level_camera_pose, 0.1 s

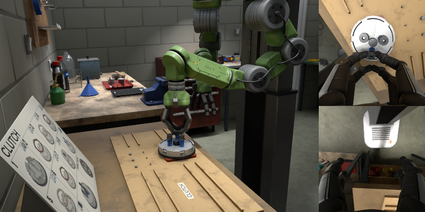R 197 374 1285, 0 100 0, 38 0 -93, 126, tips 18 -74 147, 18 74 147, -18 74 147, -18 -74 147. L 53 342 935, 0 100 0, -99 0 14, 12, tips 19 13 146, 18 -15 146, -18 -5 143, -18 5 143. Base. Camera 430, -1 26 97, 100 4 0
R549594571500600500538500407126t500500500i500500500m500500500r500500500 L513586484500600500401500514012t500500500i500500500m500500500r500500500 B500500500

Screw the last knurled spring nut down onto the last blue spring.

L514585484500600500403500526000t499478489i500530485m500522487r500478488
